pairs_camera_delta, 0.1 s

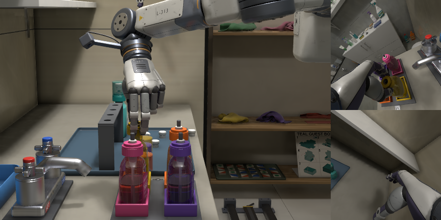R -28 -357 1735, 0 98 19, -99 -3 16, 96, tips 15 -12 123, 21 106 124, 4 106 125, -13 107 122, -28 104 102. L -59 33 1056, -1 98 19, -26 -19 95, 30, tips 16 -24 124, 24 -68 126, 6 -70 125, -10 -43 56, -22 -42 51. Base. Camera 377, 0 -98 -19

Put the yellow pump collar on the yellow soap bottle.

R: position x=+0 y=+0 z=+0 thumb thumb_x=+0 thumb_y=+0 thumb_z=+0 | L: position x=+0 y=+3 z=+0 grip=-15 thumb thumb_x=+4 thumb_y=-31 thumb_z=-11 index index_x=-3 index_y=+16 index_z=-5 middle middle_x=-1 middle_y=+15 middle_z=-5 ring ring_x=+0 ring_y=+0 ring_z=+0 little little_x=+1 little_y=+1 little_z=+0 | base forward=+0 left=+0 turn_left=+0.0
